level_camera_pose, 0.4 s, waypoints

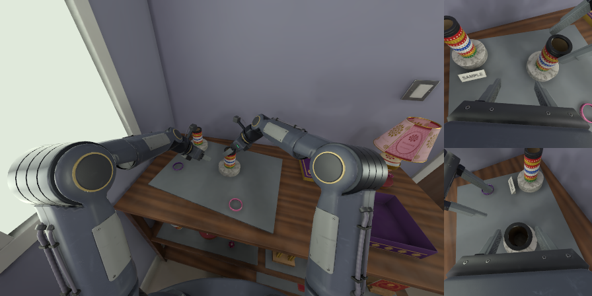R 38 455 566, -53 78 32, 53 1 85, 72. L -95 475 546, 42 77 49, 76 0 -65, 72. Base. Camera 598, 0 62 79, 100 0 0
R510614391447578532553501585072 L476619386542577549576500435072 B500500500

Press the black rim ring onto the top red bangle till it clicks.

R519602385447579532553501585072
